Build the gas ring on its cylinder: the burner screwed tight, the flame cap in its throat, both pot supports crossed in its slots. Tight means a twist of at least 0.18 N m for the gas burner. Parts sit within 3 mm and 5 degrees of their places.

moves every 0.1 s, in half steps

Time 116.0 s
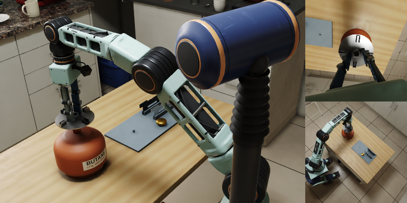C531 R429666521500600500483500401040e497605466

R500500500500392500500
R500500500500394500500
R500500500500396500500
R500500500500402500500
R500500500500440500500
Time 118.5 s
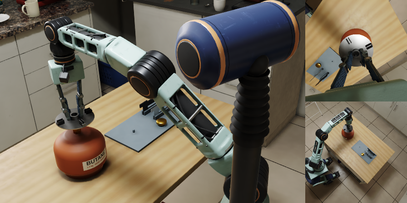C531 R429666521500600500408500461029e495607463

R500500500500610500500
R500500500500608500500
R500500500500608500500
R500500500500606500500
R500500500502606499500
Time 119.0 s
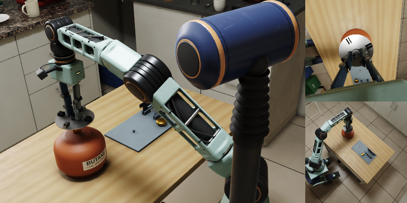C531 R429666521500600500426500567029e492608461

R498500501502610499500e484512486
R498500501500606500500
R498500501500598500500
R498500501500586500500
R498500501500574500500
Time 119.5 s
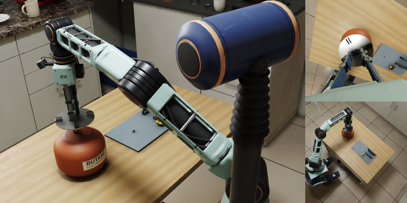C531 R429666521500600500507500600029e489610458

R498500501500564500500
R500500500500552500500
R500500500500542500500
R500500500502530499500
R500500500500518500510
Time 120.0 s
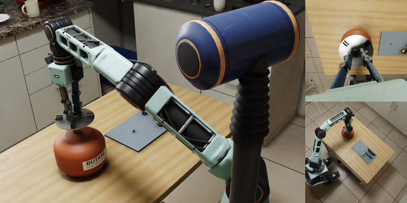C531 R429666521500600500545500590030e488611457

R500500500500508500500
R502500499500504500500
hold
hold
hold
R502474504
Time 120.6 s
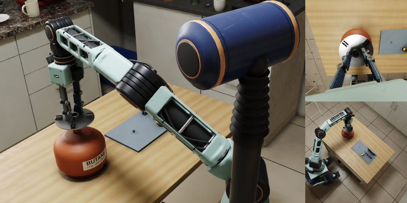C531 R429666521500600500547500588040e488611457

R511450508501502502500
R534444528504510509500e524474495
R558454545510518515512
R571470554512522521500
R577484560514524520500
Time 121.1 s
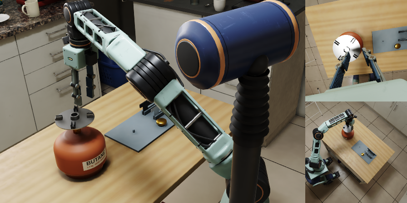C531 R440654529490599507557500582052e496602454

R577504560516526519500
R574522559518524518500
R573534558517524516500
R573540558519526515500e540476473
R569546555520526514500e537480475
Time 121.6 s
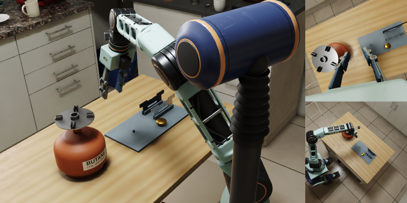C531 R461660546476594526575501566052e511592446

R568548551520524514500e533484481
R569552553520524514500
R567554554522526514500
R564556553523526511500
R564556553523524511500
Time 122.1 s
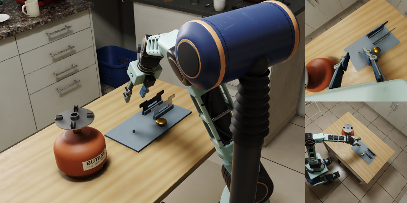C531 R479675560473583549588501548052e518589445

R564556553523524511500
R562552550522524509500
R544538534517518503500
R525520519510510502500
R512514510505504502500
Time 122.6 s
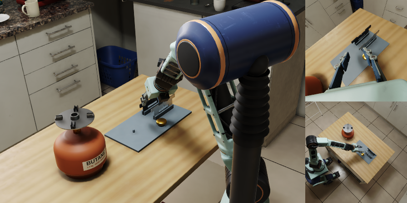C531 R492686570478572565595500532052e524587452

R512512512505504502500
R512512510504506500500
R513516509503506501500
R512516510503504501500
R514508511505504502500e545494532
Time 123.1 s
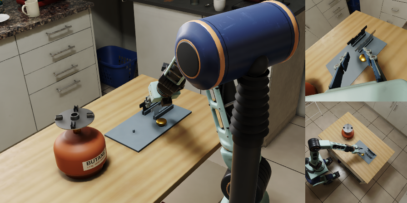C531 R496690573481569569596500527052e531587459

R512508507505504502500e538496528
R513510509505506502500e528500526
R512522510505506502500
R516532514507506501500
R510528511
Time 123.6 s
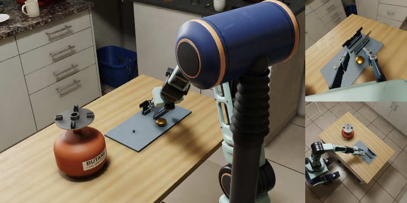C531 R500695576484565574598499522052e537587468

R502518504501500502500
hold
hold
hold
R500524500
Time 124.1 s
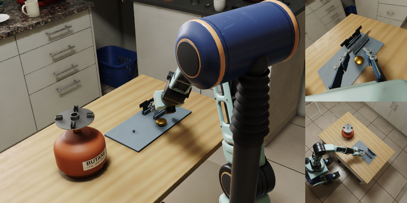C531 R500698576483564575598500522052e538588470

R500550500
R500560500
R499554498
R499542498
R500528500e505514529
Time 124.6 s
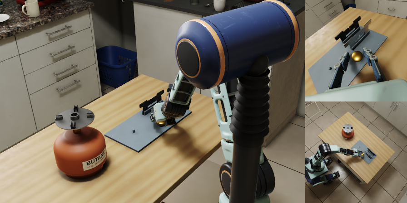C531 R500710576483564575598500522052e536593481

R499518498e507510519
R502510499e504506512
R500504500
hold
hold
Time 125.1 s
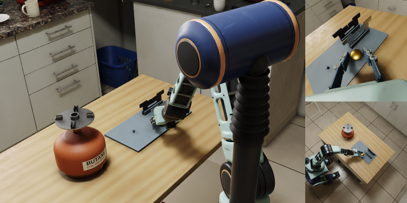C531 R500714576483564575598500522052e537594484

R500500500500500500460
R500500500500500500460
R500500500500500500460
R500500500500500500460
R500500500500500500490
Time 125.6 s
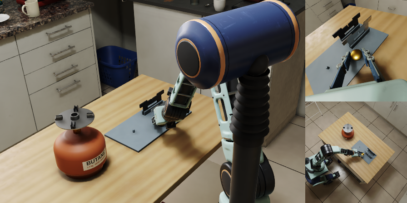C531 R500714576483564575598500522040e537594484

R500500500500500500490
R500500500500500500490
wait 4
R500494500
R500488500
R500478500
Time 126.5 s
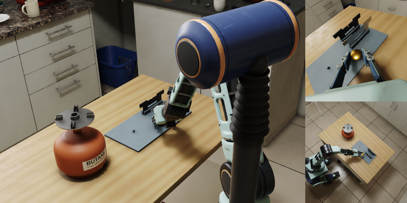C531 R500712576483564575598500522040e537594483

R496468497
R484454486500496500500
R468442471500490500500
R452434461502484499500
R441430453502478499500
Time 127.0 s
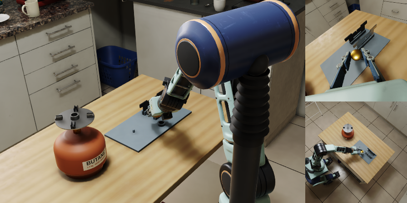C531 R494699571478564574596500529040e539588470

R437430449500476500500
R439436450498478501500
R447446459500482500500
R456456466500486500500
R461460470500488500500
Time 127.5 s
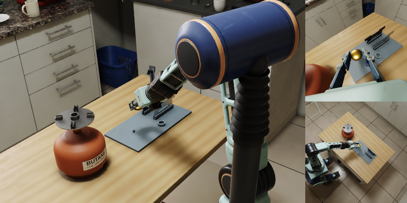C531 R479683558465564568589500546040e542583454

R466464472500488500500
R470468475500488500500
R471470477500490500500
R472474478499492498500
R472474478497490499500
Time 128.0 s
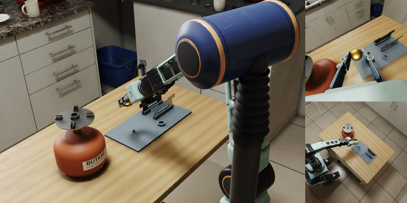C531 R470675552458563565584500554040e545582449

R469470473497488499500e509498487
R460462468499486498500e518510478
R446450453500482500500e523510475
R437440444498478501500
R446460453498482501500
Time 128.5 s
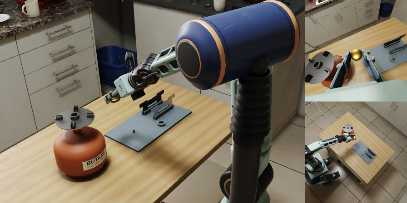C531 R459665542451564559577500564040e549582445

R459474467500486500500
R460474464500488500500
R455474462500486500500e507500505
R448476459500484500500e508500512
R444478454500484500500e504500512
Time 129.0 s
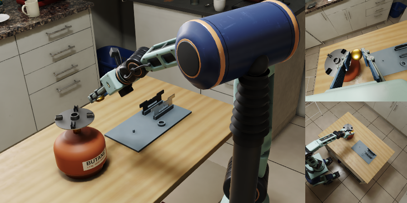C531 R448658534444564553568500573040e551582445

R450486458500486500500e498500510
R462496468500490500500e495502507
R470502475499490503500e494502505
R471500472501490502500e494500505
R472500474500492500500e492500506
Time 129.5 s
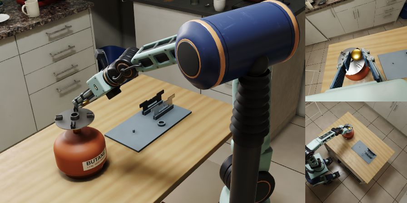C531 R438656525439564547561500579040e549582447

R473502477500494500500e490502507
R478508482500494500500e492502506
R485510487500496500500e492500506
R485510487498496501500
R489510492
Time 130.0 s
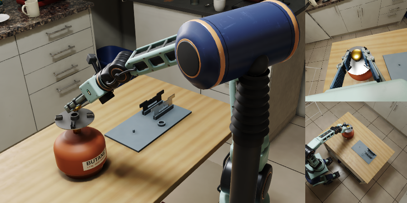C531 R431658520437564543557500582040e547582449

R496512496500498500500
R500508500
hold
hold
hold
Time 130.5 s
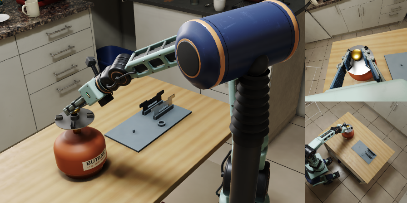C531 R431660520436564543556500583040e547582450

R500506500
R500510500
R499514498
R500516500
hold
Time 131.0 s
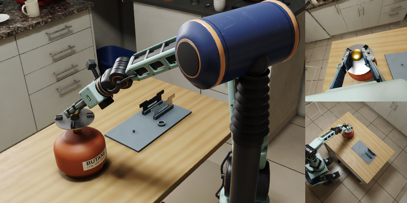C531 R431663520436564543556500583040e546583452

hold
hold
R500500500
hold
hold
R500504500
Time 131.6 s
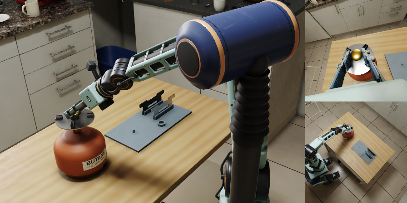C531 R431663520436564543556500583040e546583452

R500506500e503502510
R500506500e503502510
R500502500500500500512e504500507
hold
hold
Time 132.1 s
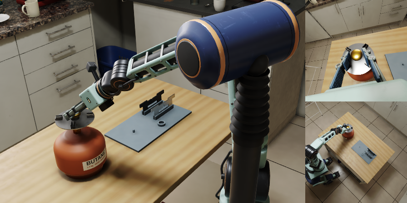C531 R431664520436564543556500583046e547583454

hold
hold
hold
R504488498
R507478496
R507474496
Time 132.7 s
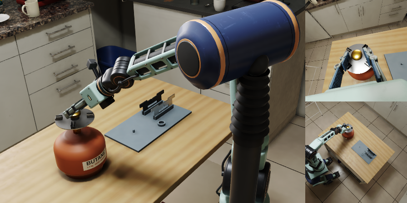C531 R431662519436564543556500583052e548583452

R505474497
R512466501500506500500
R520454508500514500500
R524448513500520500500e532502511
R529448528500524500472
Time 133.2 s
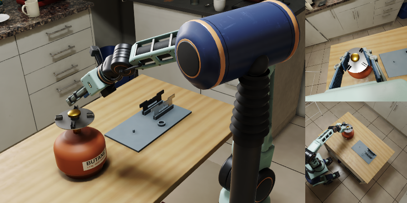C531 R436650521442564549565500576052e554583452

R541452556500532500500
R551466577500538500500
R550486584500540500500
R550502589502540499500
R551518591502540499500
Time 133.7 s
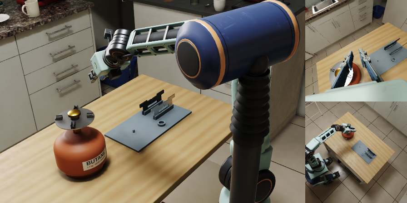C531 R449644540460565565586500552024e549582447

R551530586500540500500
R550536584500540500500
R547542582502540499500e401522489
R548546579502540499500e411526510
R548552579502540499500e418528529
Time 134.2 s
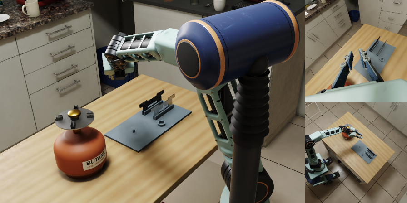C531 R464656565490565576599500513024e524587443

R547554577502540499500e426530543
R546556575500538500500e434534552
R546556575501538502500e439540561
R545556574503540501500e446544571
R542558573502540499500e455548580
